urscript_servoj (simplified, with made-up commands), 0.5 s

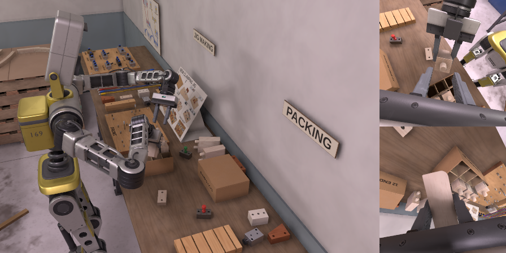R joints 75 55 -80 132 -112 64 -153, 391 -90 212, 34 43 -84, -79 61 0, 40. L joints 81 17 -68 73 -64 92 -69, 437 -32 291, -41 -53 -74, -79 62 -1, 40. Torso joints 478. Base. Camera 110 -1416 1136, 27 81 -53, 95 -32 0
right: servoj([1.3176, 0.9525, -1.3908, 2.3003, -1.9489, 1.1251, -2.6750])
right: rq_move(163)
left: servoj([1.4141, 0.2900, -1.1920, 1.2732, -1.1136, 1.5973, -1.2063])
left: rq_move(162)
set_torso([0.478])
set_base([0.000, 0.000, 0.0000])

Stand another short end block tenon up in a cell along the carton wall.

right: servoj([1.3192, 0.9513, -1.3900, 2.3007, -1.9470, 1.1279, -2.6730])
right: rq_move(254)
left: servoj([1.3721, 0.2773, -1.2195, 1.3365, -1.1511, 1.5329, -1.1700])
set_base([0.000, 0.000, -0.0004])
